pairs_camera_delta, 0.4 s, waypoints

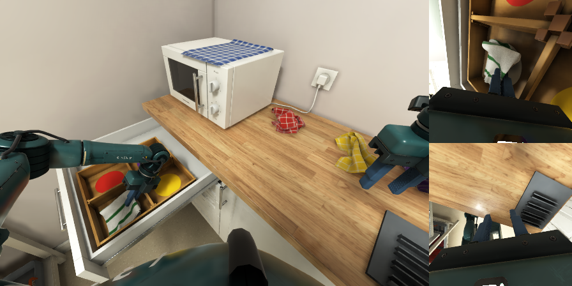R 326 80 310, 1 75 67, 97 15 -18, 40. L -303 211 570, -54 83 13, 52 21 82, 3. Base. Head 8 42. Camera 587, 0 -74 -67

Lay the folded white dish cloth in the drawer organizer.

R: position x=+0 y=+0 z=+0 | L: position x=-1 y=+0 z=-1 rotation rx=-0.1 ry=-0.1 rz=+0.0 grip=+15 | base forward=+0 left=+0 turn_left=+0.0 | head pan=+0.1 tilt=-0.1
